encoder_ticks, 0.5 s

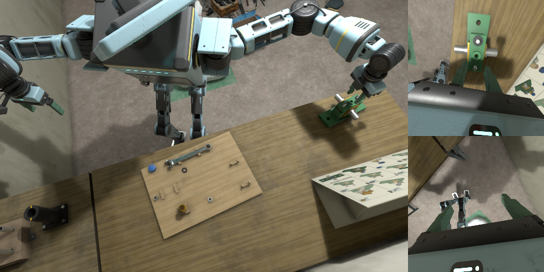R joints 139 77 -80 126 113 -111 54, 353 -356 247, 0 0 -100, 0 -100 0, 110. L joints 107 124 -79 76 96 -92 71, 97 791 144, 0 1 -100, 88 47 1, 37. Torso joints 383. Base. Camera 705 358 973, -40 -14 -91, -16 98 -8
3632,2922,1140,3487,3329,789,2666,110,3260,3460,1153,2912,3143,997,2850,37,383,0,0,2048

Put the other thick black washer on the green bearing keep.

3632,2922,1140,3487,3329,789,2666,110,3279,3472,1161,3247,3148,1007,2931,37,383,0,0,2048
